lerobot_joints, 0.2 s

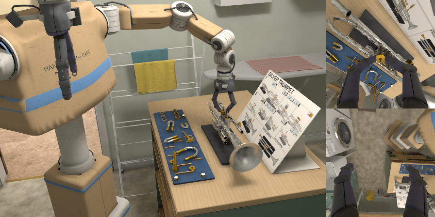R joints 163 27 -124 106 -84 60 28, 297 -258 569, 0 0 -100, -57 82 0, 126, tips 0 -74 146, 0 74 147. L joints 88 49 -120 64 -60 12 -84, 417 493 156, 0 1 -100, 98 -21 0, 18, tips 0 17 146, 0 -17 146. Torso joints 719. Base. Camera 728 -716 784, -40 80 -44, 91 42 -6
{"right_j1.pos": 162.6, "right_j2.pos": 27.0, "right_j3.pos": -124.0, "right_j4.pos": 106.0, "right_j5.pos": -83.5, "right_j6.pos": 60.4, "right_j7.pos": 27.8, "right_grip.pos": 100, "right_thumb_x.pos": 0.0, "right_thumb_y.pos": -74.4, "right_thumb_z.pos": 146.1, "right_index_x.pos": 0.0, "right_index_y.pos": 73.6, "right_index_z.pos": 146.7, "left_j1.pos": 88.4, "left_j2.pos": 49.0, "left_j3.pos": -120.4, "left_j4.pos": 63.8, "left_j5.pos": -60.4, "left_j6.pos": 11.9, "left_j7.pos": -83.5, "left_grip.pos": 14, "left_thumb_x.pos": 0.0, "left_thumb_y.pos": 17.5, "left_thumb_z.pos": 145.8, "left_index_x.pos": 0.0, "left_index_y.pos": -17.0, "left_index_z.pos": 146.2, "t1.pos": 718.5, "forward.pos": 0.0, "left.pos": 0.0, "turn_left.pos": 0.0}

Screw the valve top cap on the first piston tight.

{"right_j1.pos": 162.6, "right_j2.pos": 27.0, "right_j3.pos": -124.0, "right_j4.pos": 106.0, "right_j5.pos": -83.5, "right_j6.pos": 60.4, "right_j7.pos": 27.9, "right_grip.pos": 100, "right_thumb_x.pos": 0.0, "right_thumb_y.pos": -74.4, "right_thumb_z.pos": 146.1, "right_index_x.pos": 0.0, "right_index_y.pos": 73.6, "right_index_z.pos": 146.8, "left_j1.pos": 88.4, "left_j2.pos": 49.0, "left_j3.pos": -120.4, "left_j4.pos": 63.8, "left_j5.pos": -60.5, "left_j6.pos": 12.0, "left_j7.pos": -83.7, "left_grip.pos": 2, "left_thumb_x.pos": 0.0, "left_thumb_y.pos": 11.3, "left_thumb_z.pos": 143.7, "left_index_x.pos": 0.0, "left_index_y.pos": -8.0, "left_index_z.pos": 143.2, "t1.pos": 718.6, "forward.pos": 0.1, "left.pos": -0.1, "turn_left.pos": 0.0}
